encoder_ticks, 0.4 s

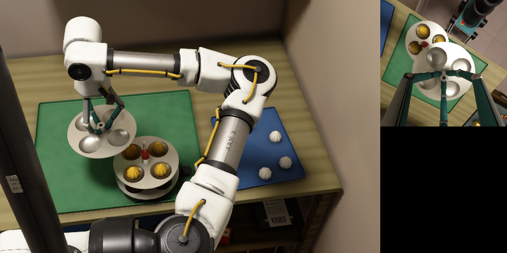R joints 104 30 -80 119 104 -99 -4, 491 -22 213, 1 0 -100, -8 100 0, 15, tips 0 -13 199, 12 7 199, -12 8 199. Torso joints 294. Base. Camera -328 -182 1164, 64 -6 -76, -8 -100 1
3234,2395,1133,3398,3227,925,1997,15,0,-13,199,12,7,199,-12,8,199,294,0,0,2048

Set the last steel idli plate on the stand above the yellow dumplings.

3242,2567,1158,3510,3271,905,1970,1,0,2,194,-8,-5,191,7,-4,191,293,0,0,2048
